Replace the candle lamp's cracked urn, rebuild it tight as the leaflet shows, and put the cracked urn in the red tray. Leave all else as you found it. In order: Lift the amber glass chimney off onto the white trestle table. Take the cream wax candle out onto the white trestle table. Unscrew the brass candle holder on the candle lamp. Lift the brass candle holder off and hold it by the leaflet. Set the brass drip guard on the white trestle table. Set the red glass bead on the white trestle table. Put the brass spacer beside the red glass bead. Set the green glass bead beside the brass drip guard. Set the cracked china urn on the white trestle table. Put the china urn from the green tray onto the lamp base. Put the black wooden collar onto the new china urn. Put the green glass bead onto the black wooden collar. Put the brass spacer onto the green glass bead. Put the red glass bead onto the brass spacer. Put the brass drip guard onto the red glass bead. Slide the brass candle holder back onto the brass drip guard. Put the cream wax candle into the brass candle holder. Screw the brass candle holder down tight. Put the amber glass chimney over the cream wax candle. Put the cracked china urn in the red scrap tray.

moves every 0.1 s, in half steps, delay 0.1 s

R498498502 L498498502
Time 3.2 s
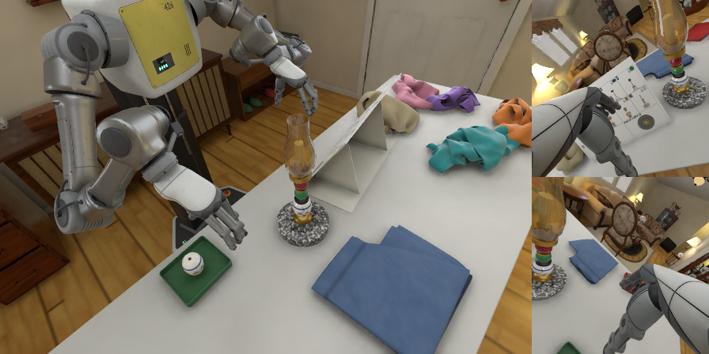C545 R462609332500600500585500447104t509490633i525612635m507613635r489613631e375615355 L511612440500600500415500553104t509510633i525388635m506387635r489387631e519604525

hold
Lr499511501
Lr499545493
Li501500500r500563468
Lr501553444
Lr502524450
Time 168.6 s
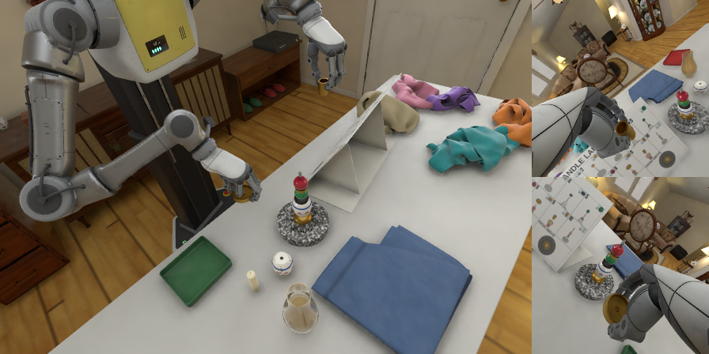C545 R472630373500600500590500456052t513516634i526584635m507585635r488547560e368602355 L531584421500600500434500575020t516467634i526429635m507432635r489453560e541541526

R584428502t500515498 Lt493482494
R584428502t500515498 Lt493482494
R584430502t500515498 Lt493482494
R584438502t500515498 Lt493482494
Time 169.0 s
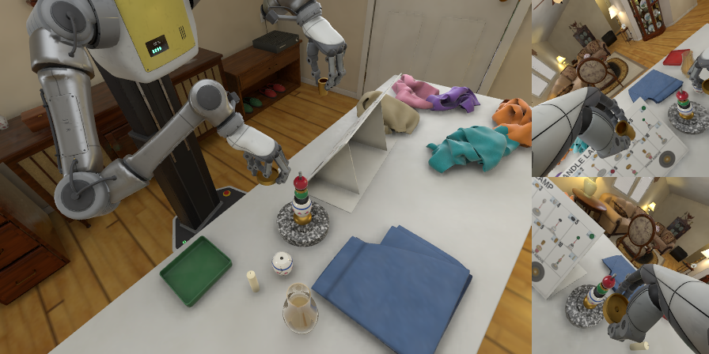C545 R491615373500600500590500456052t513516634i526584635m507585635r488547560e393598351 L531584421500600500434500575020t516467634i526429635m507432635r489453560e541541526

R580448502t499515498 Lt493482494
R558482502t499515498 Lt493482494
R530520502t499515498 Lt493482494
R510524501t499515498 Lt493482494
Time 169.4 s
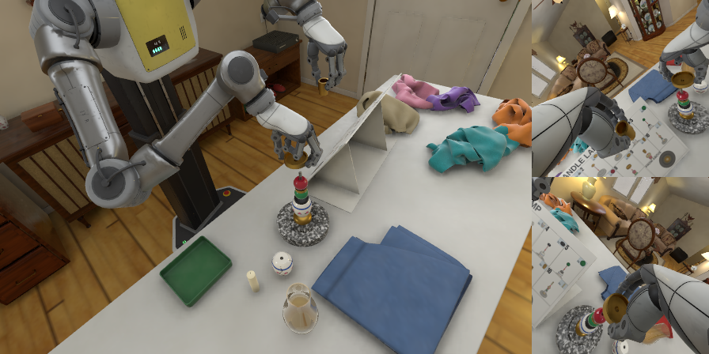C545 R508606373499600500590501456052t513516634i526584635m507585635r488547560e412593352 L531584421500600500434500575020t516467634i526429635m507432635r489453560e541541526

Rt499515498 Lt493482494
Rt499515498i499493499 Lt493482494
Rt499515498 Lt493482494
R498500502t499515498 Lt493482494
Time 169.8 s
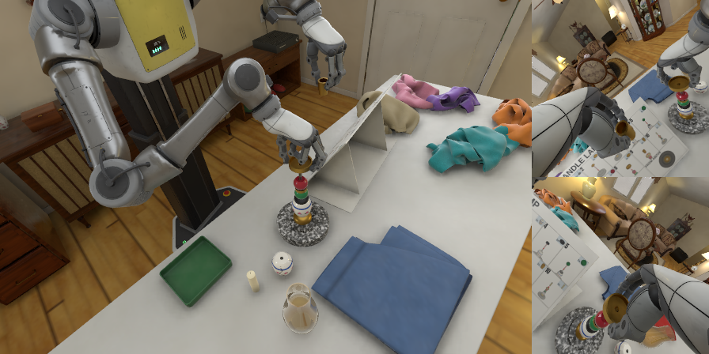C545 R510609373500600500590500456052t513516634i526584635m507585635r488547560e412594353 L531584421500600500434500575020t516467634i526429635m507432635r489453560e541541526

R496502502498500500500t499515498 Lt493482494
R494504502t499515498 Lt493482494
R494508502t499515498 Lt493482494
R496514502t499515498 Lt493482494
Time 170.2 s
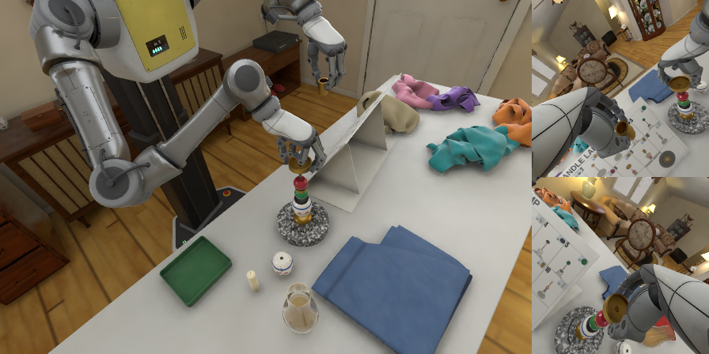C545 R509610373500600499590500456052t513516634i526584635m507585635r488547560e411595353 L531584421500600500434500575020t516467634i526429635m507432635r489453560e541541526

R498518500t499515498 Lt493482494
R498518500t499515498 Lt493482494
R498520502t499515498e494502500 Lt493482494
R498524502t499512499i499494500m500494499 Lt493482494
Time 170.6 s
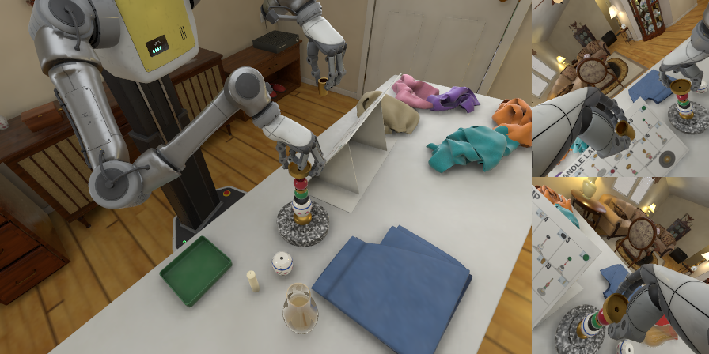C545 R509615373500600499590500456052t513516634i526584635m507585635r488547560e409596354 L531584421500600500434500575020t516467634i526429635m507432635r489453560e541541526

R498520500t499505500i500498500m500498500 Lt493482494
R498510502t500499500i500501500m500501500 Lt493482494i498512496m500506497
R498502502 Lt493482494
Ri500501500m500501500 Lt493482494
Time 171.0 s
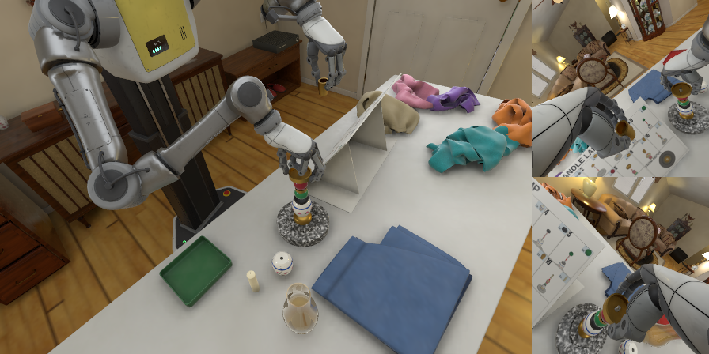C545 R509618373500600499590500456055t513514634i526585636m507586635r488547560e408597354 L531584421500600500434500575020t516468634i526430635m507433635r489453560e541541526

Rt500499500i500501500m500501500 Lt493482494m500505498
Rt500498500i500503500m500503500 Lt493482494
Rt499494500i500506500m500505500r500499503 Lt493482494
Rt499496500r500499505 Lt493482494
Rt500498500r500499506 Lt493482494
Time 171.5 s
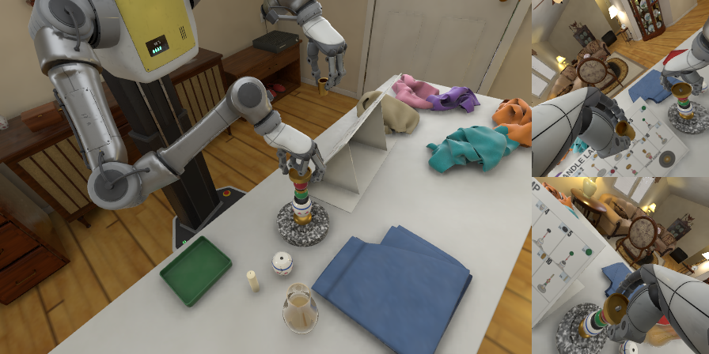C545 R509619373500600499590500456064t512510634i526590636m507590635r489546562e408597354 L531584421500600500434500575020t516468634i527430635m508433635r489453560e541541526

R498488500r500499506 Lt493482494
R498466500r501499505 Lt493482494
R491456491t500503500i500498500m500497500r501498505 L493502491500496500500t493482494
R472470466t501506500i500494500m500494500 L482510469500488500500t493482494
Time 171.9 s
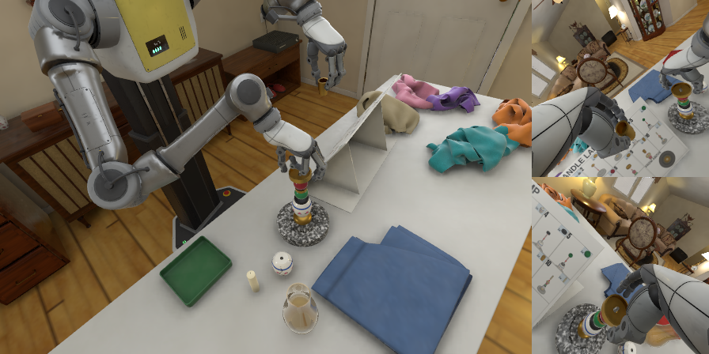C545 R509614373500600499590499456066t512510634i526592636m507592635r489545569e409595353 L531584421500600500434500575020t516468634i527430635m508433635r489453560e541542525

R454494439t501509500i500491500m500491500 L472520442498480500500t493482494
R445522426t502511500i500489500m500489500 L462528419496472500500t493482494
R443540424t502510500i500489500m500489500 L455532406496468500500t493482494e481536376
R443546426t502510500i500494500m500495500 L453532406498466500500t493482494
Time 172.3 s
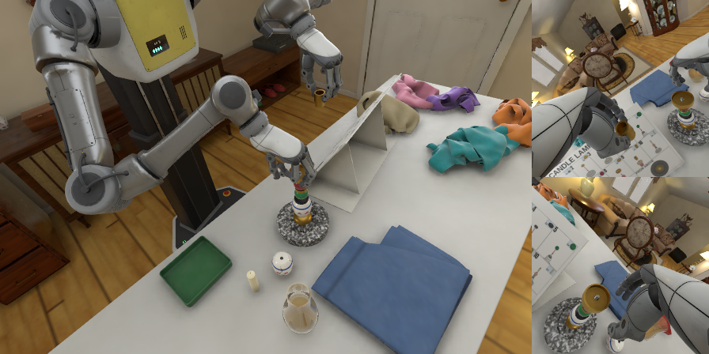C545 R500615360500600499590500456044t514520634i526581636m507580635r490543572e394594347 L525590407499600498422500563020t516468634i527430635m508433635r489453560e538549503

R443546428t500503500i500495500m500495500 L455532408496466500500t493482494
R445546430t500503500i500497500e425488486 L456532411496466500500t493482494
R447544430m500498500e431484487 L458534415496466500500t493482494
R447544430t500507499i499495499m500497499r500500498 L462536423496466500500t493482494
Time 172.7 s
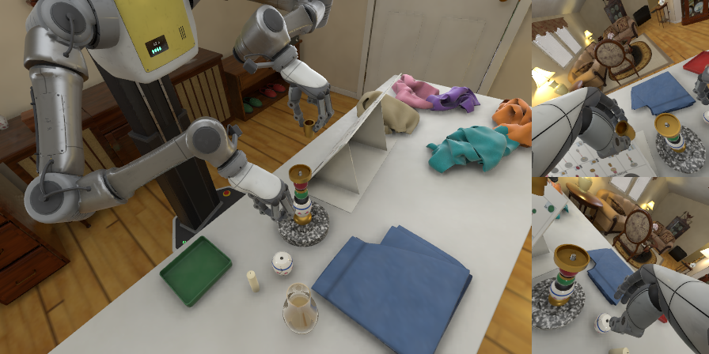C545 R489625345500600500590500456032t515526634i526574636m507574635r490543572e380592345 L517596389499600497410500544020t516468634i527430635m508433635r489453560e531555483

R447546430t500501500i500499500m500499500r499500500 L468536438496472498500t493482494
R451546436 L479538458496486498500t493482494e464510449
R460546449i500502500r500500501 L487532479t493481494e486496477
R474544470500500500500t500499500 L496516496t493481494e495496490
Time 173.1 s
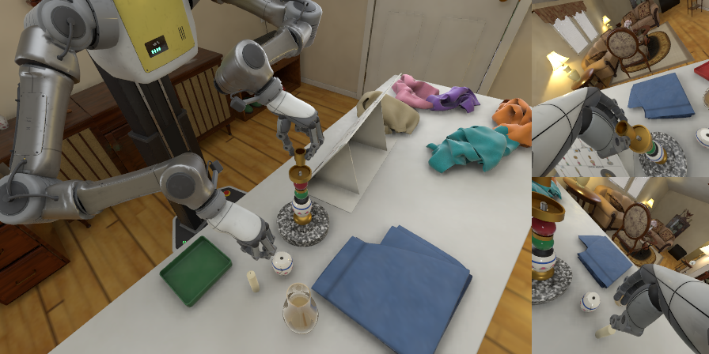C545 R476637328500600500590500456028t515528634i526572636m507573635r489543571e364589344 L509606374500600495403501525020t516468634i527430635m508433635r489453560e520559465

R487534487 L500502504498500500500t493481494e498500496
R496516496 L502498504t493482494e498500498
Lt493482494e498500498
Lt493481494
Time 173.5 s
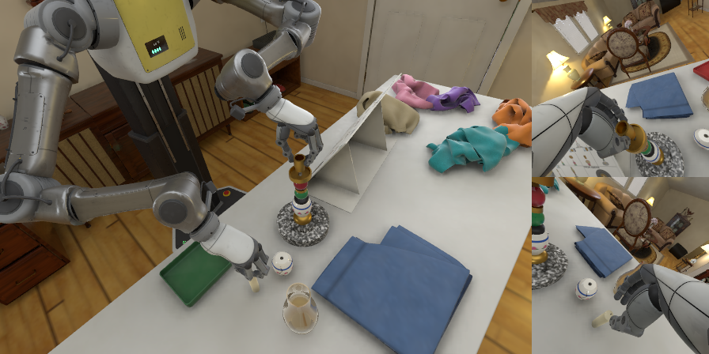C545 R474643324500600500590500456029t515528634i525573635m507573635r489543571e363590345 L510607373500600495403502525020t516468634i527430635m508433635r489453560e520559465

Lt493481494
Lt493481494
Lt493481494
R500496504 Lt493481494
Lt493481494
R500496504 Lt493481494
Lt493481494
Lt493481494
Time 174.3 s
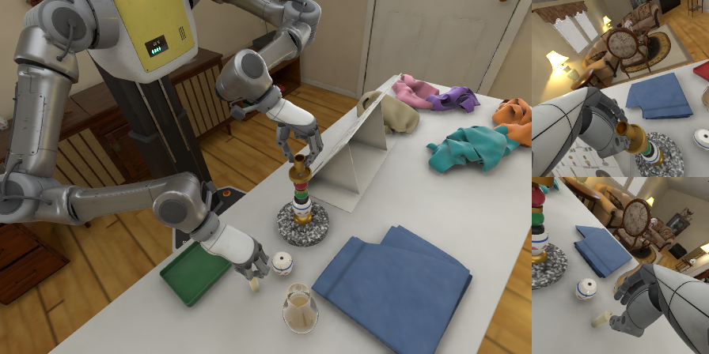C545 R474643325500600500590500456029t515528634i525573635m507573635r489543571e363590345 L509607373500600495403502525020t516468634i527430635m508433635r489453560e520559465

Lt493483495i497510497m500504499
R498514502 L498500506t494485495i498509497m500503499
R498536502 L498504506t494486496i498508498
R498544504 L500508506t494487496
R498542504t500501500m500499500 L500508504t495488496i498508498m499503499
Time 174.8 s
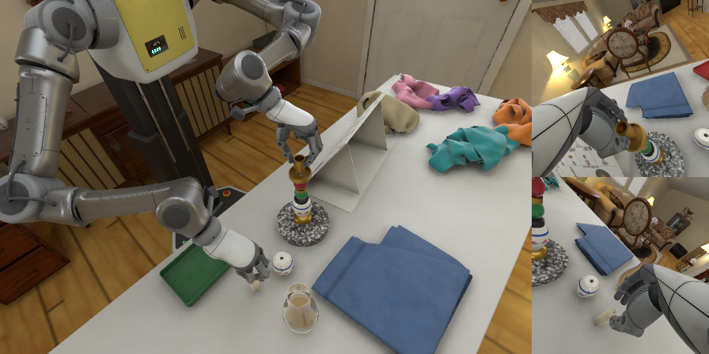C545 R474649324500600500590500456029t515528634i525573635m507573635r489543571e363593348 L509609374500600494403502525021t516468634i526429635m508432635r489453560e520560466

R498530502t501504500i500496500m500495500 L500508504t495488497
R500514502t501505500 L498508504t495489497i499508498
R500504502i500496500m500495500 L498506502t495489497i499507498
Rt501504500i500495500m500495500 L500504502t495489497
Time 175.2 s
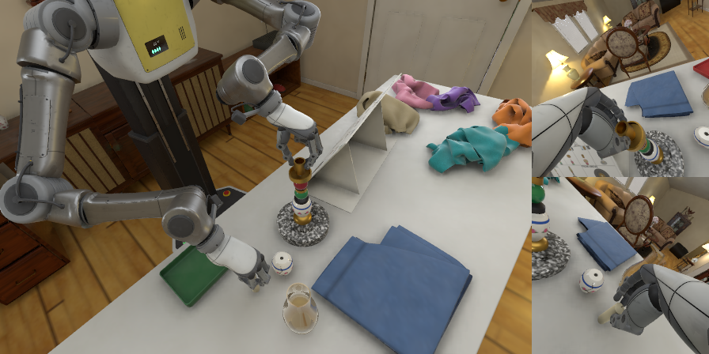C545 R474654324500600500590500456021t515532634i525570635m507568635r489543571e364595349 L509611374500600495403502525021t516468634i526429635m507432635r489453560e519561466

Rm500495500 L500502504t495489497m500502499
Rt500499500i500495500m500499500 Lt495489497
Ri500495500 Lt495489497
Ri500495500 Lt495490497
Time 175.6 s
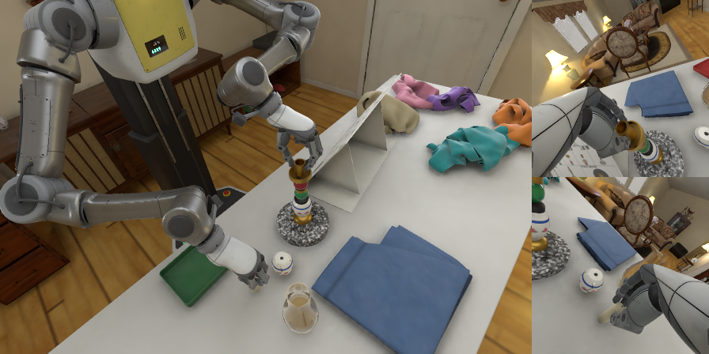C545 R474654324500600500590500456017t515532634i526564636m507566636r489543571e364595349 L509611374500600494403502525021t516468634i526429635m507432635r489453560e519561466

Ri500495500 Lt495490497
Rt501505499i500499499m500497499r500500499 Lt495490497
Rt501508499r500500497 Lt495490497
Lt495490497
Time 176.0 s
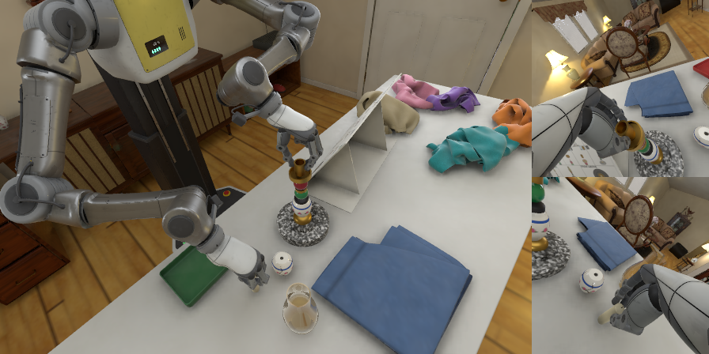C545 R474654324500600500590500456015t516532634i526562635m507565635r489544570e364595349 L509611374500600494403502525021t516468634i526429635m507432635r489453560e519561466

Rt501508498i499497499m499496499r500500497 Lt495489497m500503499
Rt501508498i499495499m499495498r500500497 L500500504500508500500t495487497i499508498
Rt501507498r500500497 L500500504500522500500t495487496i499509498m500504499
Rt500507498r500500497 L502498504500548500500t495487496e531480536
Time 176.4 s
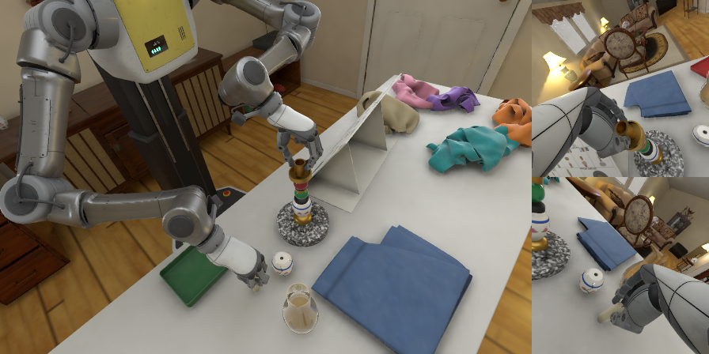C545 R474654324500600500590500456014t516534634i526562636m507565635r489544566e364595349 L509611374500600495406502533021t516467634i526429635m507432635r489453560e521561468

Rt500507498r500501497 L504500502500576502500t495487496
L504500502500592502500t495487496e547466564
Rt500508498r500501497 L504500502500596502500t495487496
L504500502500596502500t495487496
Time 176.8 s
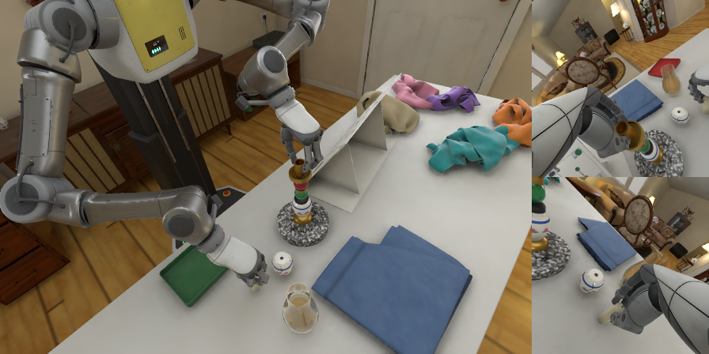C545 R474654325500600500590500456014t516533634i526562635m506564635r489544563e364595349 L510611374497600496437501577020t516468634i526429635m507432635r489453560e528555477

L502500500498594502500t495487496e526444530
Rt500508498r500502499 L502500500498588502500t495487496
L500500502500582502500t495487496
Rt500508498 L502500500500576502500t495487496
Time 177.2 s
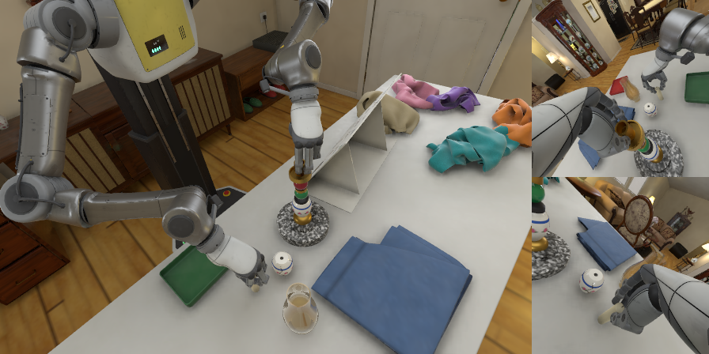C545 R474654324500600500590500456014t516533634i526562635m506564635r489546561e364595349 L510612373496600500500500600020t516467634i526429635m507432635r489453560e534543483

Rt500508498 L502500500498570502500t495487496e490464467
Rt500508498 L500498500498566500500t495487496e486524473
Rt500508498 L500498500500574500500t495487496m500502499e475562462
Rt500508498 L500500498502586502500t495487496i498509497
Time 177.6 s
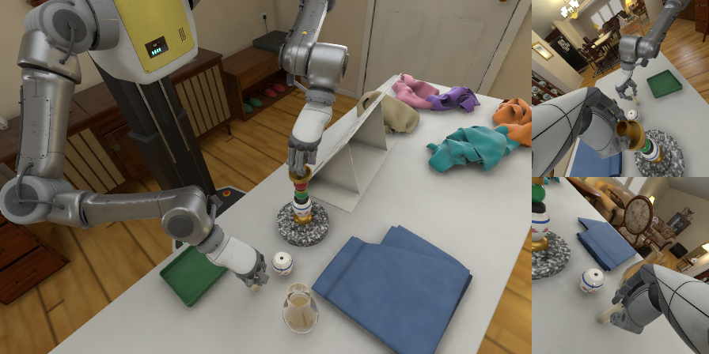C545 R474654324500600500590500456014t516533634i526562635m506564635r489547561e364595349 L511611372496600501558501582020t516467633i526429635m507433635r489453560e531540476

Rt500508498 L498500500502592502500t495488497
R498498502t500508498 L494498500502596500500t494489497
Rt500508498 L494498500502580500500t497495499i499506499m500502500
Rt500508498 L494498502502554500500t500501500i500501500m500501500
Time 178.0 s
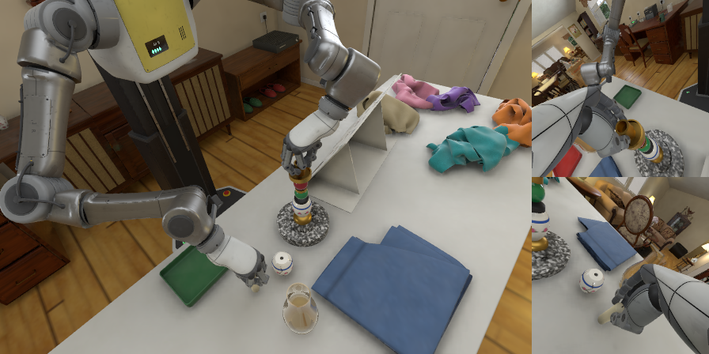C545 R474654324500600500590500456014t516533634i526562635m506564635r489547561e364595349 L510612372497600504594501534020t516467634i526428635m507433635r489453560e521545461

Rt500508498 L496498506498522498500i501500500m500499500
Rt500508498 L495498512492494493500i500499500m500498500e526496530
Rt499508498 L495496516492462493500t500500499i500499500e557494570
Rt499508498 L497496512496426498500i500498500m500498500e564494589
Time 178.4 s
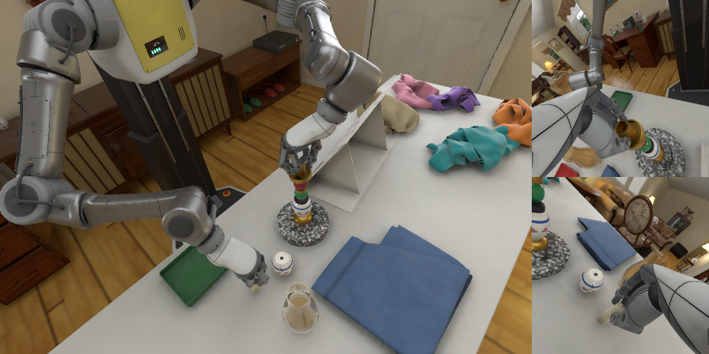C545 R474654324500600500590500456014t516533634i526562635m506564635r489547561e364595349 L510612372501600501595499532024t515469634i526427635m507431635r489453560e522544461

Rt499508498 L498496506498408500500t499503500i500496500m500495500e556486584
Rt499508498 L496496504498408500500t499504500i500497500
Rt499508498 L496496504498414500500t500503500i500499500m500497499
Rt499508498 L498498504496420502500t500502500m500497500r500502504e521488540
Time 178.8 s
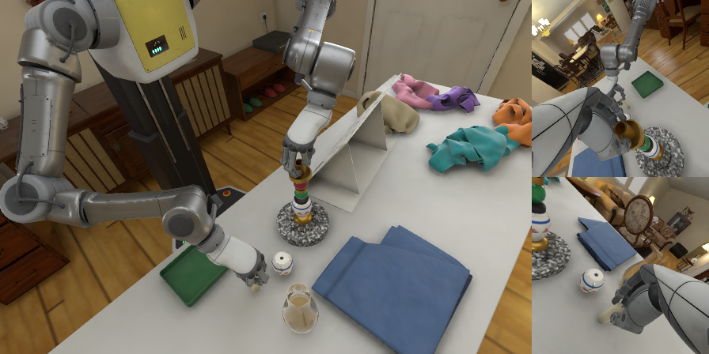C545 R474654325500600500590500456014t516533634i526562635m506564635r489547561e364595349 L510612373501600502561498579031t515472633i526424635m507426635r489453560e530540474

Rt499508498 L496500504496424502500r500501505e511548541
Rt499508498 L496498504498420500500t500502501r500501506e500582534
Rt499508498 L498498502498408500500r500501506
Rt499508498 L498496500496400498500r500501505
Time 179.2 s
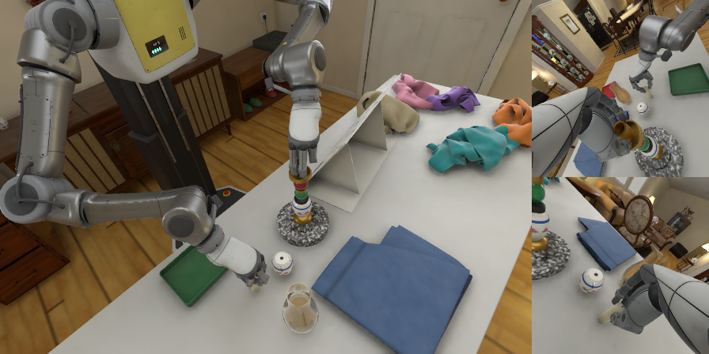C545 R474654325500600500590500456014t516533634i526562635m506564635r489547561e364595349 L510612373499600502495498600034t514474634i526424635m507424635r489455567e532550483

Rt499508498 L498498500496396498500r500501504
Rt499508498 L498498500498396498500i499500500r500501502
Rt499508498 L498498500500396498500e449538430
Rt499508498 L498498502500408496500t500497500i500503500m500503500
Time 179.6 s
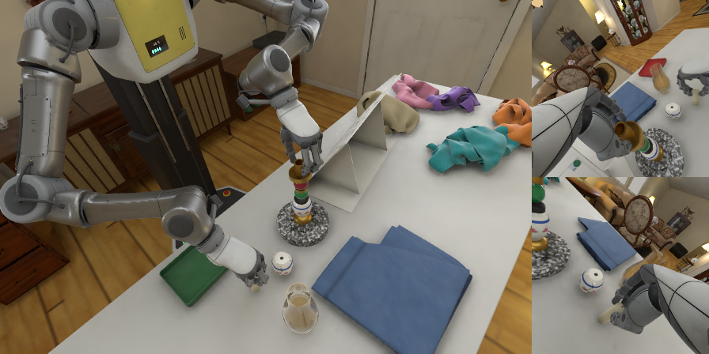C545 R474654324500600500590500456014t516533634i526562635m506564635r489547561e364595349 L509612373498600500426499567034t514475634i525424635m507424635r489456571e524562474

Rt499508498 L498496502500438496500t501495500i500504500m500505500
Rt499508498 L500496504502470496500t501495500i500505500m500505500
Rt499508498 L502498504502500498500t501495500i500505500m500505500
Rt499508498 L500498504500530500500t500498500i500501500m500501500
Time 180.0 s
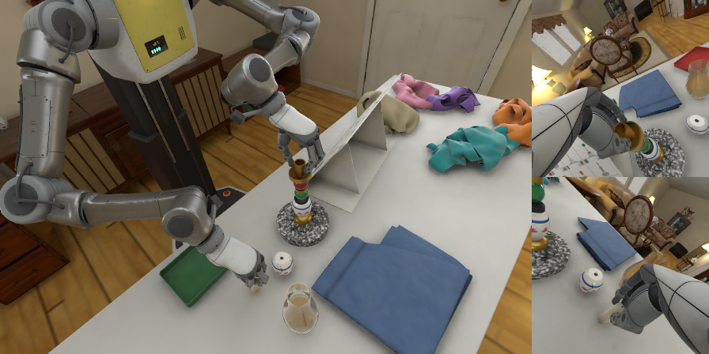C545 R474654324500600500590500456014t516533634i526562635m506564635r489547561e364595349 L509611373500600500411500546025t515470634i526429635m507429635r489457571e519565468

Rt499508498 L500498504500568500500t500493498i500502499m500502499r500500498e539474545
Rt498508498 L500498502500594500500t501488497i499504499m500504498r500500497
Rt498508498 L500498504498602500500t501487496i499505498m500506497r500500497
Rt498508498 L502496504498604502500t501486497i499506499m500507498r500500497e541450547
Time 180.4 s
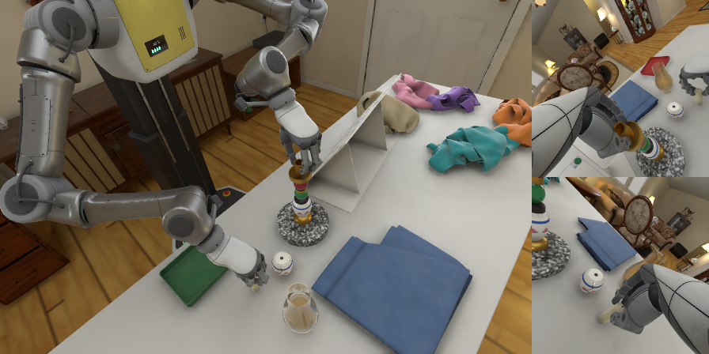C545 R474654325500600500590500456014t516533634i526562635m506564635r489547561e364595349 L509612373501600501454499589022t515468634i525430635m507430635r489457568e528559479

Rt498508498 L500496502500604502500t501487497r500500497
Rt498508498 L500496502498600502500t501487497r500500497
Rt498508498 L502498502498590502500t501487496r500499497
Rt498508498 L502498502498582502500t501487496r500499497
